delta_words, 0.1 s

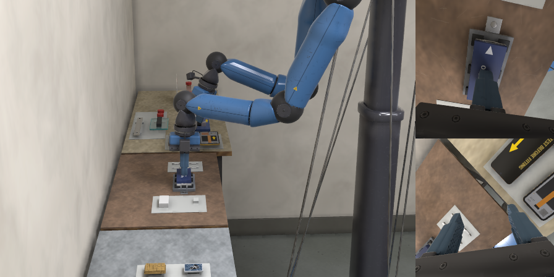R -56 619 2211, -38 93 2, 50 18 85, 73. L -81 705 1910, -3 100 -1, 100 3 4, 0. Base. Camera 751, 0 30 95, 100 1 0

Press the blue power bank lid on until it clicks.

R left 3 down 2 tipaway 0 L right 2 up 1 tipright 1
